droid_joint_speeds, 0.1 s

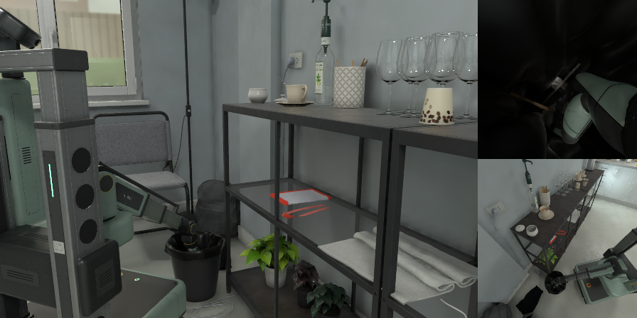R joints 9 56 108 112 -5 -46 64, 595 -60 121, -7 49 -87, 37 -79 -48, 0, tips 18 37 106, 19 54 108, 6 45 64, -10 42 58. Torso joints 189. Camera -914 -947 1022, 91 37 -20, 38 -93 -1

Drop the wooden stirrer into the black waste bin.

[0.00, 0.04, -0.008, -0.008, 0.00, -0.04, 0.00, 1.00, 0.000, 0.000, 0.000, 0.000, 0.000, 0.000, 0.000, 0.000, 0.000, 0.000, 0.000, 0.000, -0.040]
